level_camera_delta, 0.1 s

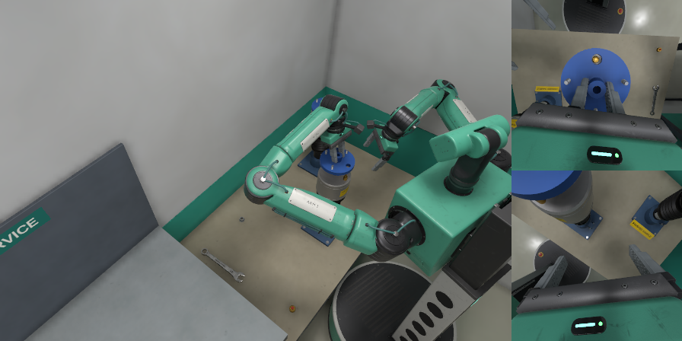R 409 1068 978, -35 94 4, -8 -7 99, 110. L 264 1003 919, 17 97 -19, -75 0 -66, 29. Base. Camera 2091, -3 76 65, 100 4 0

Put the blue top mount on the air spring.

R500500500 L500505500500500500489 B500500500
